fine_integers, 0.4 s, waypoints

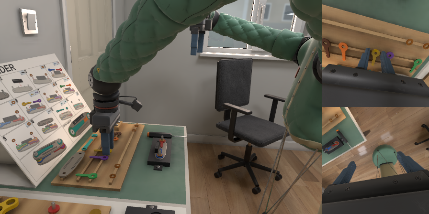R 537 84 1114, 0 0 -100, 0 -100 0, 110. L 702 467 849, 0 0 -100, -27 96 0, 29. Base. Camera 359 993 1190, 31 -89 -32, -94 -34 4
53707,8379,111425,31391,-8,-31,11000,70180,46672,84856,4239,-31126,-15,2859,0,0,0

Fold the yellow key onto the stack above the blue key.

53686,8378,111434,31382,-9,-33,11000,70187,46709,84773,4236,-31128,-9,0,-6,1,1
